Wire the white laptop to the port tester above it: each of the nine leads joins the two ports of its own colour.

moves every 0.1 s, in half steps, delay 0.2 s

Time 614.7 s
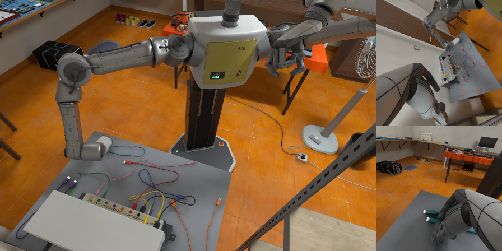C549 R391728403457590512534504594000t518540622i519562623m507547577r489543568e403608407 L571588378511586451599492507016t516472622i517427624m507453580r489457571e672564425

R535432481500474500500t500505498m500500497r500501497
R539428478500472500500t501507497i501493497m500500497r500501497
R542430471500468500500t501508497i502492496m500500497r500501497
R545434464502460501500t501510496i502490495m500500497e506470496
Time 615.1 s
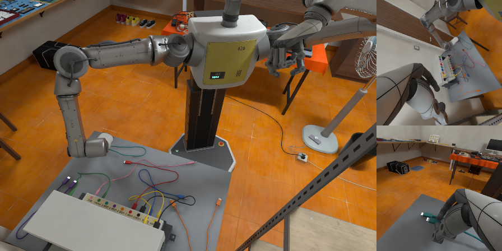C549 R395719400457590506523504597000t518540622i519563624m507547573r489544564e402601410 L571587378511586451599492507016t516472622i517427624m507453580r489457571e673564426

R553440452501452503500t501511496i502489495m500501498r500501498e514476480
R559452439501446503500t501512495i501488494m500501498r500501499
R562468427500440500500t501512495m500501499r500501499
R562480423500436500500t501512495
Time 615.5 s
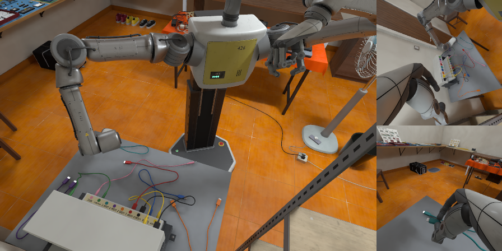C549 R404705392457590494495504600000t518540622i520562623m507547569r489545561e403594410 L571587378511586450599492507016t516472622i517427624m507453580r489457571e672563425

R562488418500436500500t501511496i502490495
R559494415499436502500t501511496
R552504411499434502500t501511496e542504438
R543516405500436500500t501512495i502489494
